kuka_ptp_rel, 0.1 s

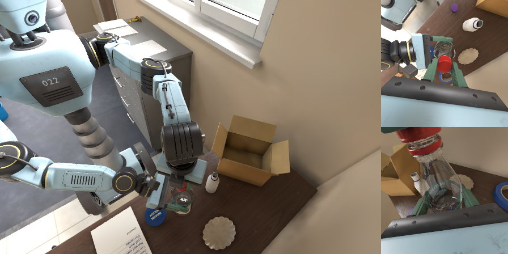R joints 73 -9 -97 47 -150 14 -127, 627 208 123, 63 67 -39, 73 -68 1, 68. L joints 94 13 -78 37 81 -101 150, 619 198 247, 0 1 -100, 80 60 0, 33. Torso joints 277. Camera 777 94 722, -51 39 -77, 58 82 4

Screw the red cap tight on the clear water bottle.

R: GRIP(65.0)
L: GRIP(0.6)
